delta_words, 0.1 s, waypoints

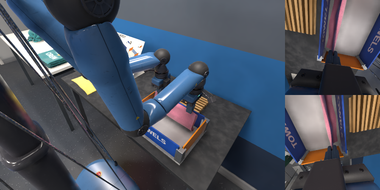R 223 542 538, 5 100 4, 68 -6 73, 4. L 93 542 662, 5 100 5, -69 6 -72, 4. Base. Camera 1502, -1 64 77, 100 1 0

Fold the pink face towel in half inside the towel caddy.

R left 30 down 30 near 30 tipaway 2 tipright 2 close 4 L left 30 down 30 near 30 tipnear 1 tipleft 1 close 4
